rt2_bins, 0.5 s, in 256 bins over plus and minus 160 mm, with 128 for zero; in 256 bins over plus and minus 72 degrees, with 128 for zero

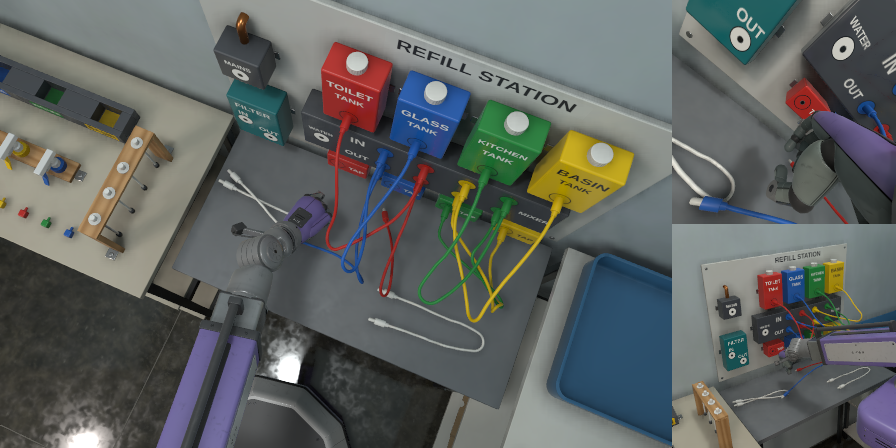R 673 -47 854, 12 -18 -98, 93 -32 18, 7, tips 17 29 104, 18 66 106, 6 36 87, -9 31 79, -18 32 70. Base. Camera 377 -174 2017, 25 6 -97, 23 -97 -1

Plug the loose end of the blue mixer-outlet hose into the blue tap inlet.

0 100 151 85 137 129 162 235 128 128 128 128 128 128 128 128 128 128 128 128 128 128 128 128 128 128
